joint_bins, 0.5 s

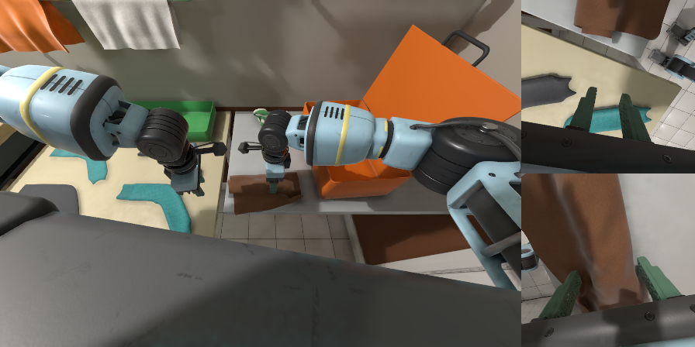R joints 108 7 -101 86 83 -78 -21, 476 21 820, 1 -1 -100, 98 18 0, 76. L joints 135 49 -124 132 83 -67 9, 381 216 880, 6 2 -100, -95 -29 -6, 31. Torso joints 415. Base. Head 9 57. Camera 178 11 1308, 53 9 -84, 16 -99 0

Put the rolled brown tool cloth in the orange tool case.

124 125 127 121 128 129 123 176 128 128 128 128 128 128 128 72 128 128 128 128 128 128
